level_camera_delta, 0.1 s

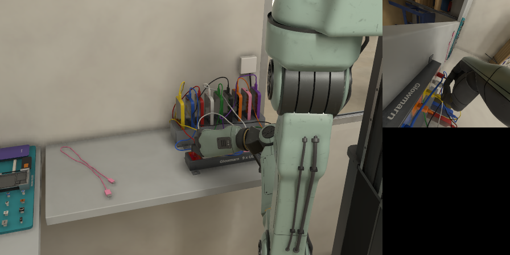R 32 682 1189, -31 31 90, -94 2 -33, 0, tips 22 48 128, 25 61 131, 8 54 75, -14 52 67. Camera 1612, 0 47 88, 100 1 0

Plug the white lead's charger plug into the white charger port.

R499504499500500500500t505528479i507473475m500500501r500500500
